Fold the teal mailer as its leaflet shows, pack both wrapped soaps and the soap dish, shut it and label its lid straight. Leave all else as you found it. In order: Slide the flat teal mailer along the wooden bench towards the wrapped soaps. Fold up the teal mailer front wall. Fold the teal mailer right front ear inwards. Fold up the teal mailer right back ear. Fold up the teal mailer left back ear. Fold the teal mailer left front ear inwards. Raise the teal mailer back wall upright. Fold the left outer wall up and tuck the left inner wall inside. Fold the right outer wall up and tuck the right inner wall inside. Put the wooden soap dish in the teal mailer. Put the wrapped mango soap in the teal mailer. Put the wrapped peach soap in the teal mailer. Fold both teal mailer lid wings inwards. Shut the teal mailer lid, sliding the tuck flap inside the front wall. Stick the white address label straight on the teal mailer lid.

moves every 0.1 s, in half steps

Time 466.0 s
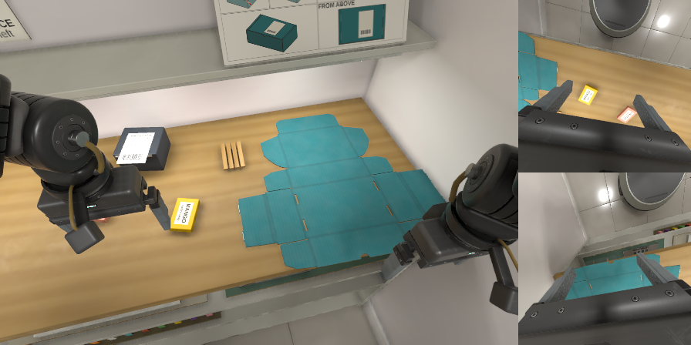C552 R564607285500600500402500482110e601522239 L446596297500600500402500481110e404495255

hold
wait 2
R499502497501498503500
R499502497501496506500
R499504497501496506500
R499506497503494507500e510514485
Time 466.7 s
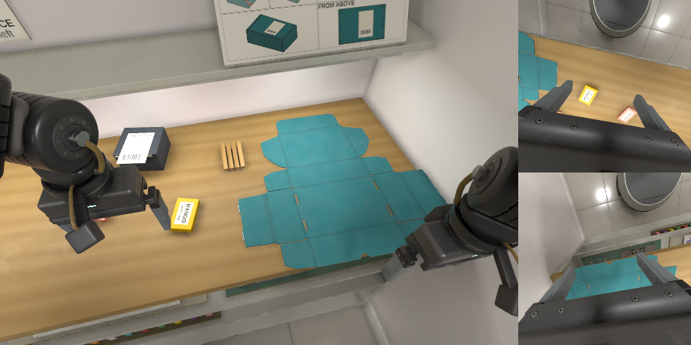C552 R564608284497600501402497479110e603525237 L447596297500600500402500481110e404495255

R498508496503492509500
R493510496504490512500e516526480
R492512497503488514500e517530482
R489514498504486515500e517536482
R484516499506484516500
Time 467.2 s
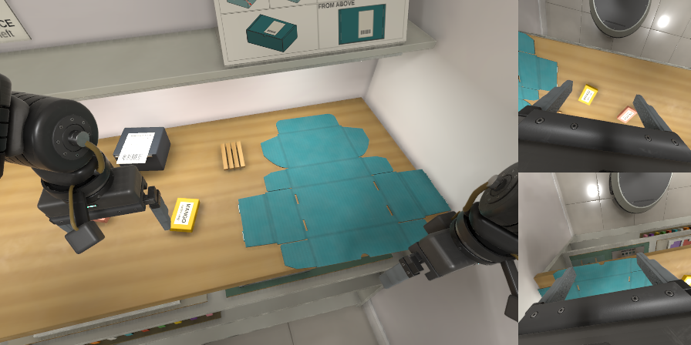C552 R562611284485599503406486469110e607532233 L447596297500600500402500481110e404495255

R477516501508480517500
R472516503508476517500e518554491
R467516506508474520500e515558496
R460518509510472521500e512560501
R452516513511468522500e509560508
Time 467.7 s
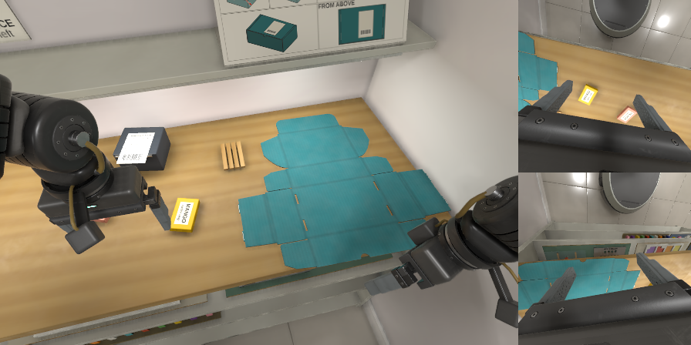C552 R554615285467594505418475448110e611545231 L447596297500600500402500481110e404495255

R444514515514464522500e506562516
R436510517517462521500e500562524
R430506518520458521500e498558532
R426502520520456521500e492554540
R422496522521454519500e486548549 Le500500500
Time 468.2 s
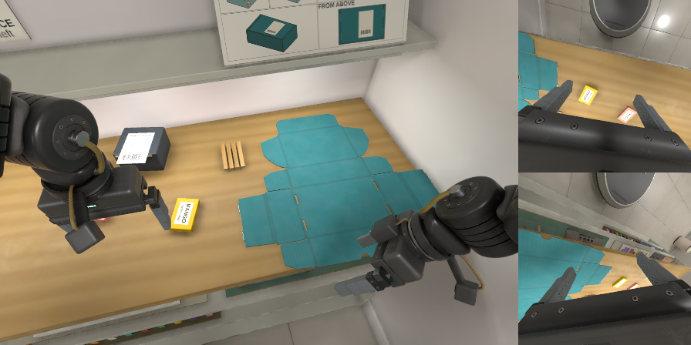C552 R537617290449586504448473419110e611560237 L447596297500600500402500481110e404495255

R419492523523450516500e481540557
R417484523527448514500e476528564
R416482520528446512500e471522567
R418476517529446510500e470506566
R422474515529446507500e464498567
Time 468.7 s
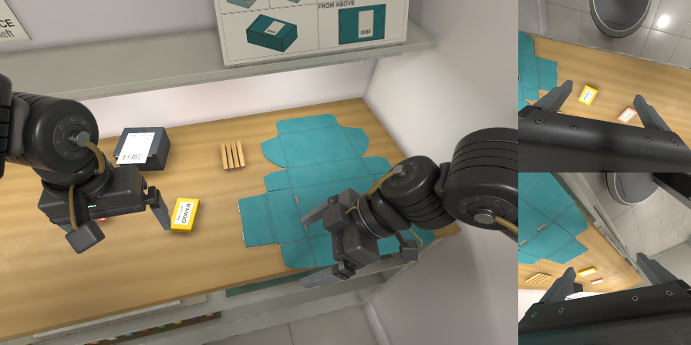C552 R517613295440580497493491401110e604567254 L447596297500600500402500481110e404495255

R426470513530446506500e463484569
R430470511531446504500e461474568
R437466511532448500500e459460564 Le500500500
R446468509531450497500e456452557
R454468507531450494500e457446553 Le498506496
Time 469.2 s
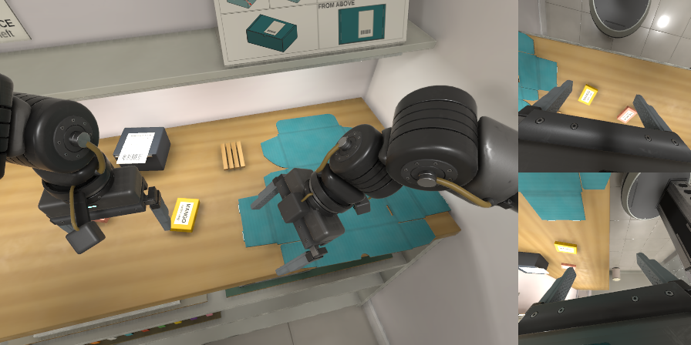C552 R501605298442581491538517409110e594560270 L446596297500600500402500481110e404495255

R458466508530452491500e456436547
R467470506531454490500e458434537
R473466508529458489500e458428530
R480470508528462487500e461430522
R487470508526464486500e461426515
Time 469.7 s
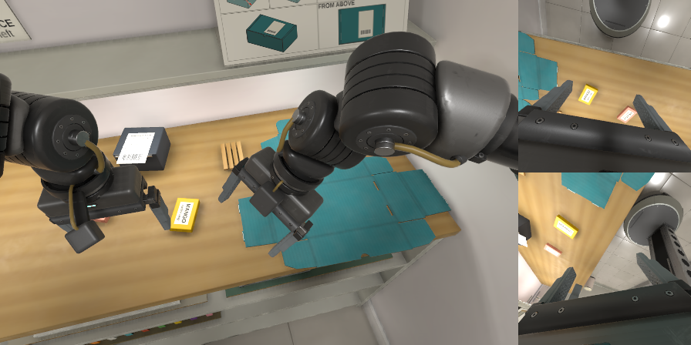C552 R494597300454589493571532437110e583543279 L446596297500600500402500481110e404495255

R492474509523468487500e464430507
R496472509522470486500e467430502
R500474510520474485500e468434498
R503474509519476486500e471438493
R504478508516480487500e475446490
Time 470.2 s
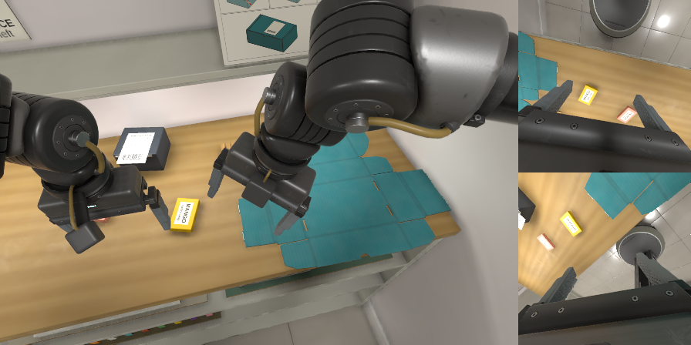C552 R493591302466594500587531462110e575526280 L446596297500600500402500481110e404495255

R506478509513484487500e478452490
R507482507512486489500e481458489
R507484507511488491500e485464490
R505488506507492493500e488474492
R504490505506494495500e490480493
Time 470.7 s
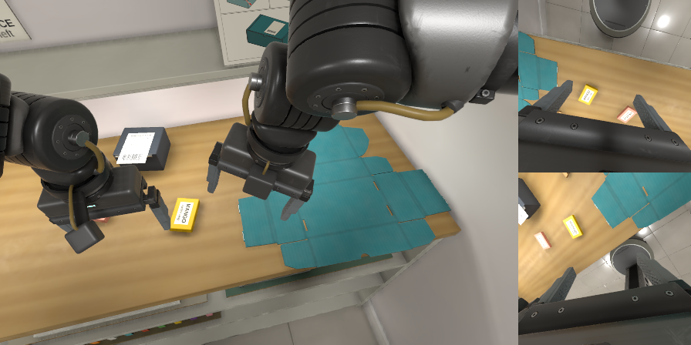C552 R495587304474596505593526474110e571516277 L446596297500600500402500481110e404495255

R503494502
R502496501501498498500
hold
hold
B500500499
B500500492
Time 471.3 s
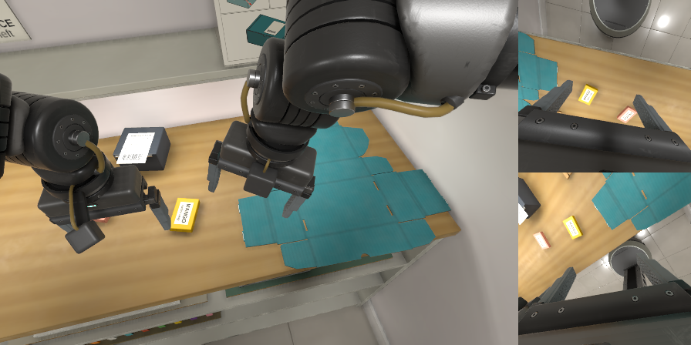C552 R495586305475597506594525475110e570514277 L447596297500600500402500481110e404495255

B500500479
R501500498 B500500463
B500500451
R507500497 L506500499 B500500440
B500500432
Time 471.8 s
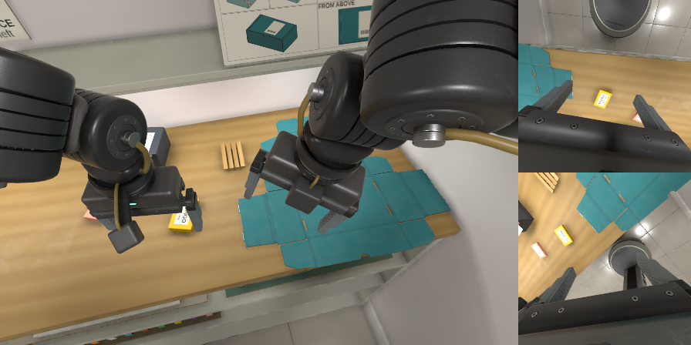C552 R512586298476597509589525463110e582514260 L462596297500600500400500495110e415495261

L501498498 B500500426
L501498498 B500500423
B500500424
B500500427
L498500499 B500500432
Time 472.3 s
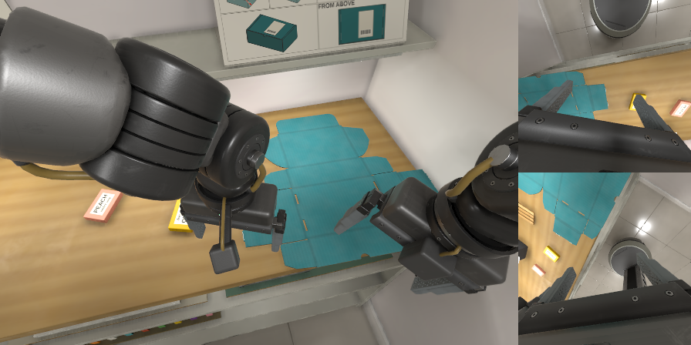C552 R541586279479597515576526440110e599515224 L494596292500600500402500522110e438495270

B500500441
B500500453
L496500502 B500500465
R496498502 B500500480
L496500502 B503500493
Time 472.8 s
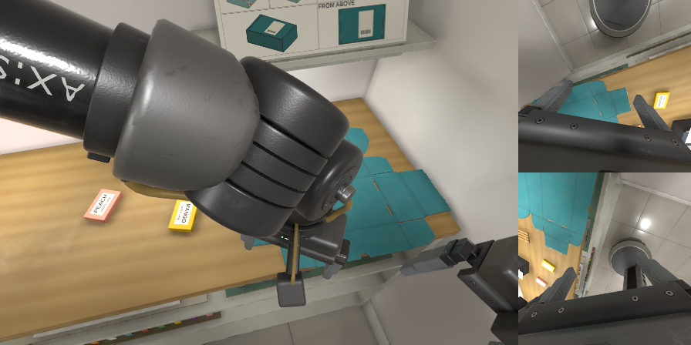C552 R555586265482597518566526429110e603515201 L510596285500600500407500537110e451495272

R495500504 L496500502 B514500500
B529500501
B541500500
B543500500
R505504506 B535500500
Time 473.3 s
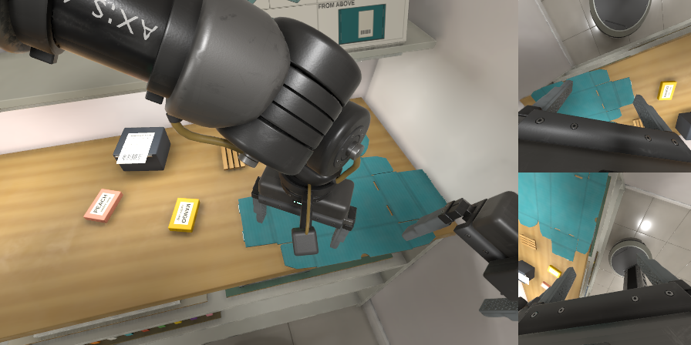C552 R560586279482597518565525429110e609514215 L515597299500600500407500537110e457495286

B519500500
hold
hold
hold
L498498499
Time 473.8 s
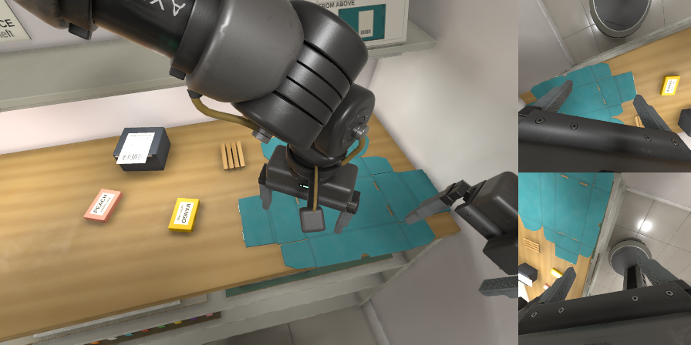C552 R562585282482597519566526429110e610514219 L516595301500600501407500537110e458495290

hold
hold
hold
hold
hold
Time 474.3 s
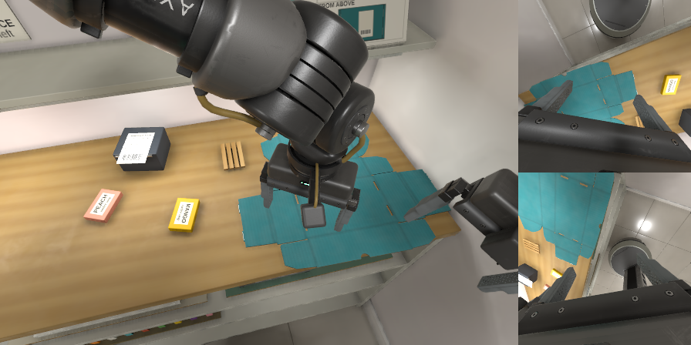C552 R562586283482597518566525429110e610514220 L517596303500600500407500537110e459495291

hold
R516520518498492496460 L497508512500482500460
R532540531496484492460 L492516519500462500460
R547560544493476486460 L483522525500442500460
R556570553492472483460 L481526528500430500460e484532552
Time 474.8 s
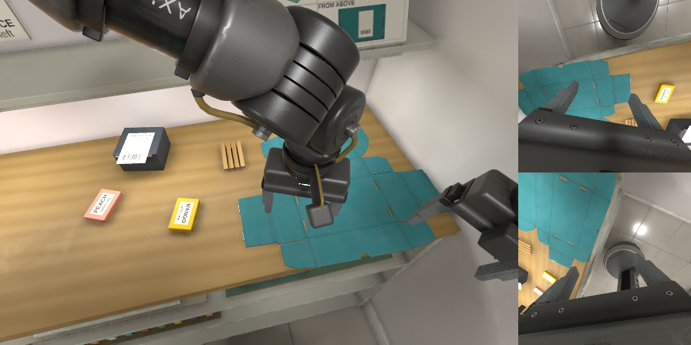C552 R568593288485598514573520435091e609517225 L515599306500600500401500516084e457497294

R561576556493470481460 L479528531500424500460e481538557
R564578558493468481460 L479528534500422500460
R564578558493468481460 L480528533500424500460
R564578558493468481460 L480526530500422500460
R563576557493468481467 L480528530500424500472
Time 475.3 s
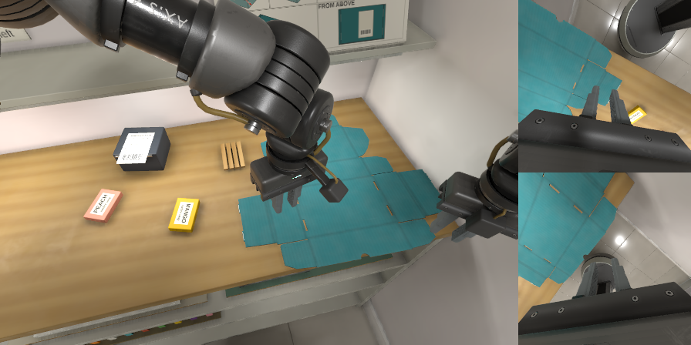C552 R583612302498600505590504457018e604524243 L510606314500600500413500451013e453506306

R564576558493468481500 L479528531500422500500
R562576559493468481500e465552570 L479528531500422500500
R562578559493468481500e467566567 L480528530500422500500
R563578557493468481500e465578566 L480528530500424500500
R563574557493470481500e461582561 L481528531502424501500
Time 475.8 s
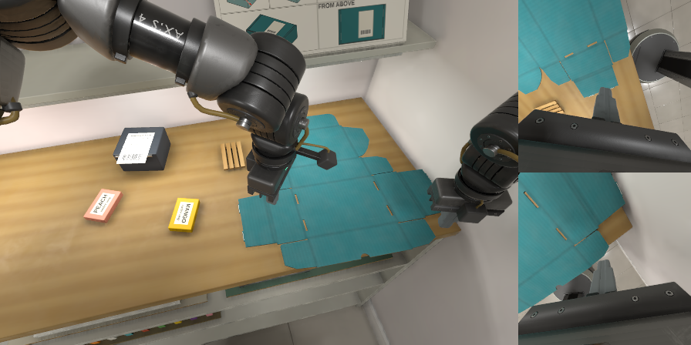C552 R599632317513599500598488484000e595539260 L505613321500600499463499407000e448514315

R549560545496476485500e465568549 L483526532502424501500
R534542532498482489500 L483528532501424498500
R518520517500490493500 L483532536503424495500
L485536540507422493500
L487538547512424489500e479534524
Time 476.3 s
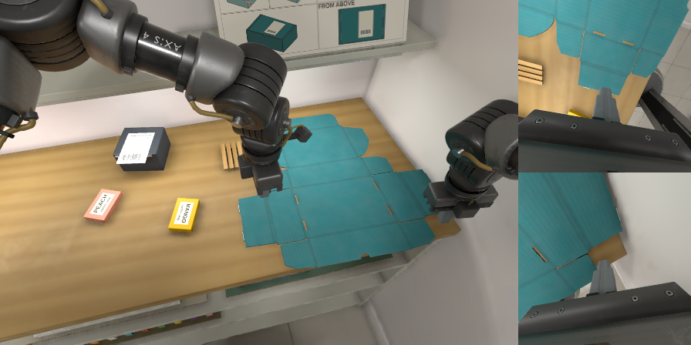C552 R607641324521598499598479497000e589549268 L501621331502600502529502404000e444523322

L491540549515426488500
L492542550515426488500
L492542550515426488500
L492542550515426488500
L492540550513426487500
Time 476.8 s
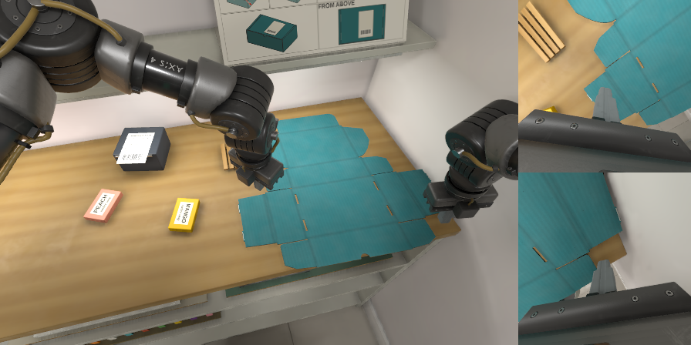C552 R607641324521598499598479497000e589549268 L499631343506598518581506442000e441533327

R500500500 L492540550515424486500
L494540549515428488500e515540506
L495534540513440492500e522532500
L497522529509458494500
L497512515505478496500
